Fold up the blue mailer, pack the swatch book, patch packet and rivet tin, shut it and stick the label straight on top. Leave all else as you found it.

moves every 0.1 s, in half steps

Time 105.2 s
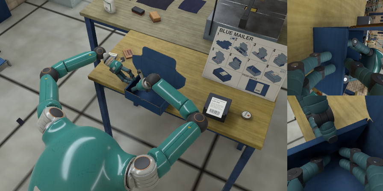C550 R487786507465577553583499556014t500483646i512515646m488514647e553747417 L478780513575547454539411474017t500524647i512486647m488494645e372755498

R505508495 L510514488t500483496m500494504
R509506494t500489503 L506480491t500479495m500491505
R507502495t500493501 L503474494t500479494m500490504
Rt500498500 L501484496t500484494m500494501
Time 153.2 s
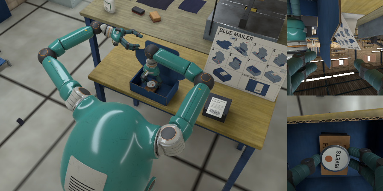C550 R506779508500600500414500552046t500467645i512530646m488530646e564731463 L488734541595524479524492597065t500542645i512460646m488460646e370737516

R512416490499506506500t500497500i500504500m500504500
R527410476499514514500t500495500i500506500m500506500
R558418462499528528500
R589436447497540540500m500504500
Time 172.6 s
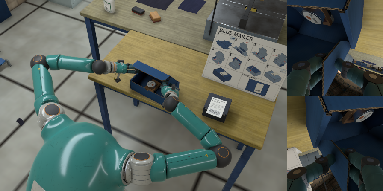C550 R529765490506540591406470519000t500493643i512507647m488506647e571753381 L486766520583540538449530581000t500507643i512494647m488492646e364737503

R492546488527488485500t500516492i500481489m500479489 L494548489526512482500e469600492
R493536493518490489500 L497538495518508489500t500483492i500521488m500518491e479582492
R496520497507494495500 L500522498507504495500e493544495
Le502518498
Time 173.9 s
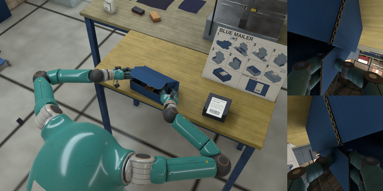C550 R528770489504529596404476511000t500493643i512507647m488506647e571761375 L485770518588528538455525586000t500506643i512493648m488492646e360764500

L504512503e517568487
Le519570485
L502512502e522570482
Rt500514494 L502514502497500504500t500485494i500523487m500519490e526572478
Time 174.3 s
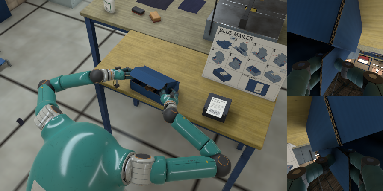C550 R528770489504529596404476511000t500493643i512507647m488506647e571761375 L485770518588527538456525586000t500506643i512493648m488492646e363778497

Le533574473
Lt500489495i500517491m500514493e535568474
L502514500t500497499i500505498m500504499
L502514498497502504500t500501500i500499500m500499500
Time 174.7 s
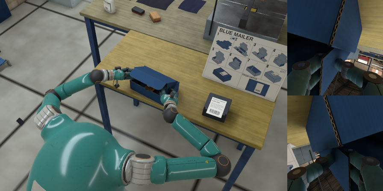C550 R528770489504529596404475511000t500492643i512507647m488506647e571762375 L485770518588527538455524586000t500507643i512493648m488491647e368791492

L503510496t500502500i500498500m500498500
L503508496498502502500t500503500i500497499m500497499
L503506494t500504500i500496499m500496500
Rt500514494i500479487m500478487 L498500489500502502500t500515501i500485499m500488500
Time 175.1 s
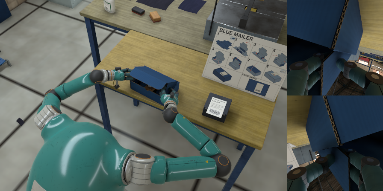C550 R528770489504529596404475511000t500492644i512507647m488506647e571761375 L486771517589528537456525586005t500511644i512490647m488488646e368791492

L479486470498504502500t500527500i500481499m500481500
L460476460496506501500t500531500i500479500m500475500
L447480488487516502500t500534498i500474500m500474500
L443488524481526503500t500524500i500473500m500473500e426448495
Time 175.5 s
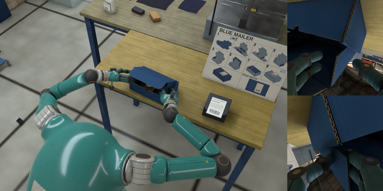C550 R528770489504529596404475511000t500492644i512507646m488506647e571761375 L480768511590531532460527587053t500539645i512470647m488468647e360786491

L442488542477530502500t500511501m500482500e447468490
L444488549473534501500e485494495
L448490552471536503500e511502506
L462492554471538501500
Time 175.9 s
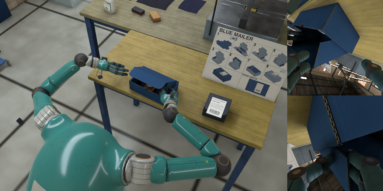C550 R528770489504529596404475511000t500492644i512507646m488506647e571761375 L467766520593536505479542588091t500556645i512447647m488447647e355783491

Rt500513495m500477486 L492494554473536501500
L516496558475532502500
L524498559475532502500
L525500551477526502500
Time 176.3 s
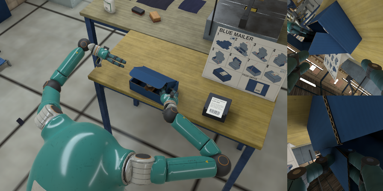C550 R528770489504529596404476511000t500492644i512507646m488506647e571761375 L467764533589534470503561579092t500555646i512447647m488447647e372777500

L528502536483518503500
L530504528487516502500
L532504526489514502500
L534502526487514502500
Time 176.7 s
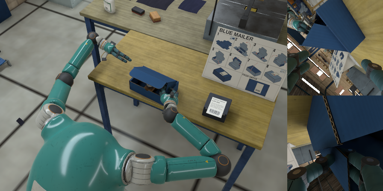C550 R528770489504529596404476511000t500492644i512507646m488506647e571761375 L473764540583531455513569571092t500555646i512447647m488447647e389769505

L535502522487514502500
L555504502491512503500
L579506478495506503500
L592506464498502502500
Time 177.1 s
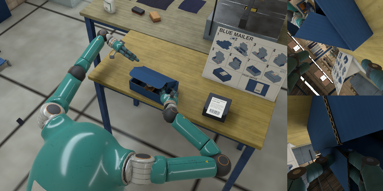C550 R528770489504529596404476511000t500492644i512507646m488506647e571761375 L485764540579529445518574565092t500555646i512447647m488447647e407760506

Rm500476486 L591506457
L577512455
L560520458
L541522465
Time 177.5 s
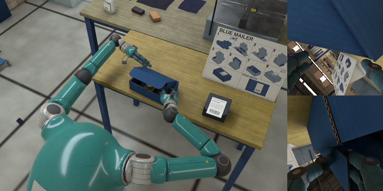C550 R528770489504529596404476511000t500492644i512507646m488506647e571761375 L502767530578529445518574565092t500555646i512447647m488447647e413765503

L525520472
L513512484
hold
hold
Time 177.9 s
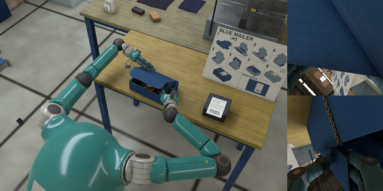C550 R528770489504529596404476511000t500492644i512507646m488506647e571761375 L506770526579529445518574565092t500555646i512447647m488447647e413769502

hold
R498506500t500508497i500487493m500484492 L494504499502498500500
Rt500501500i500498499m500497499 L488506498502496498500
R496506497t500499500i500501500m500501500 L490504498
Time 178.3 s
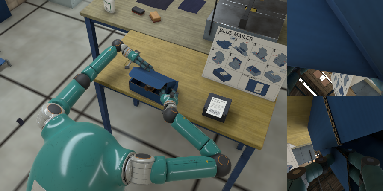C550 R528770489504529596404475511000t500491644i512507647m488508648e571761375 L504770526580529447518573566092t500555646i512446647m488447647e410771502

R497504495t500497500i500503500m500502500 L496502499
R497502495t500497500i500504500m500503499
R494498491t500494500i500507500m500508499
R484488477t500483500i500515500m500516499
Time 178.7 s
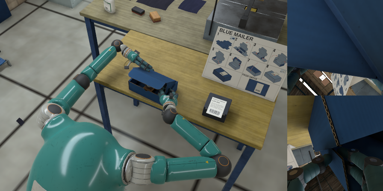C550 R526770487503529596404475511011t500485645i512513647m488513647e572761374 L504770526580528447518573566092t500555646i512445647m488447647e409771502

R481480460498498498500t500472500i500520500m500520500
R508476446487484483500t500481501i500518500m500518500e511432439 Li500501500
R537476444473468467500t500493501m500511500e508382410 Li500501499
R547474454470464462500
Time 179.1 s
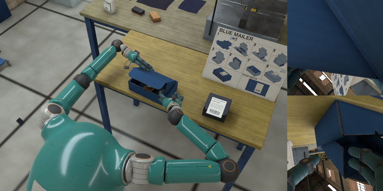C550 R529766475495542590400492498050t500465646i512532647m488532647e573747363 L504770525580528447518573566092t500555646i512445646m488447647e409771502

R546472470471466466500t500502500
R542472479473468469500
R528460491470462464500
R499436508461452454500
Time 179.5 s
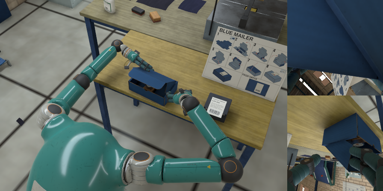C550 R537758471487564576405515471050t500466646i512533647m488533647e571732357 L504770525580529447518573566092t500555646i512446646m488447647e409771502

R465424526458444460500 Li500501501
R435432543460444483500
R419454555464450506500
R412480561469458523500
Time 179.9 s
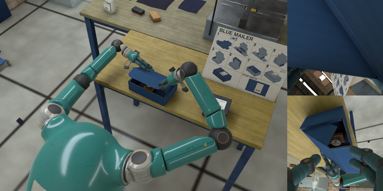C550 R522745480467582546426508433050t500466646i512533647m488533647e569731389 L504770526580528447518573566092t500555646i512445647m488447647e409771502

R414498562479472529500
R421510557488486520500e463508581 Li500502500
R430512548496494509500
R442512538500498502500
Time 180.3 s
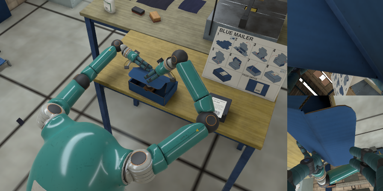C550 R505747492452580534434493425050t500466646i512533647m488533647e560733409 L504770525580528447518573566092t500555646i512446647m488447647e409771502

R461512525
R482504511
hold
hold
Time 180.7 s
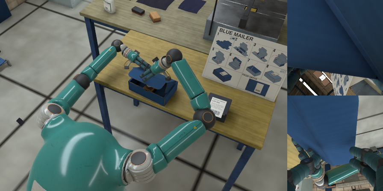C550 R501748494452581535434493425050t500466646i512533647m488533647e557734413 L504770525580528447518573566092t500555646i512446646m488447647e410771502

hold
R501508504497500506500 L494498501498498502500
R501516506495498507500 L492498501493496505500
R499522504507498493500 L494498501e495508495
